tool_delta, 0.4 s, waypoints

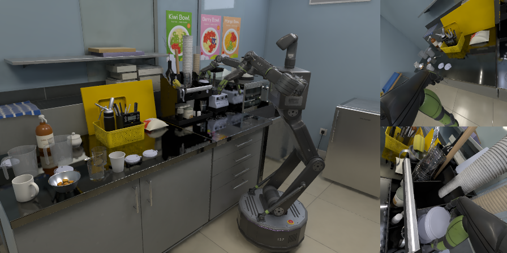R 130 386 2307, -8 99 11, -100 -8 -2, 56, tips 15 -1 124, 15 96 126, 6 44 67, -10 41 59, -21 41 53. L 236 317 1501, 0 100 0, 100 0 -2, 96, tips 15 12 123, 21 -106 124, 4 -106 125, -13 -107 122, -28 -104 102. Base. Camera 707, 1 33 94, 100 -2 0

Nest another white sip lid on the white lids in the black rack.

R504498550500501500485t501506500i500494501m500500500r500500500l501500501 L500499500500500500500 B500500500
